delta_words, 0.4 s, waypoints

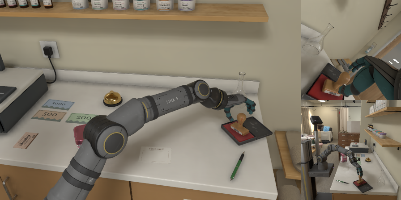R 281 584 782, 37 92 14, 91 -39 18, 53, tips 12 7 104, 18 72 105, 3 72 105. Camera 674, -2 55 84, 100 4 0

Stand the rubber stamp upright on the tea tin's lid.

R left 8 up 18 near 3 open 1t500499500i500500500m500500500
